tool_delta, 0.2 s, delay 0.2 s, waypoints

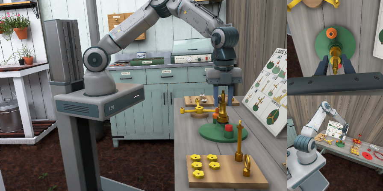R 264 250 797, 0 100 1, 99 0 -10, 35. Base. Camera 365, -2 25 97, 100 7 0

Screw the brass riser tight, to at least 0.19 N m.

R500501499500500389500 B500500500
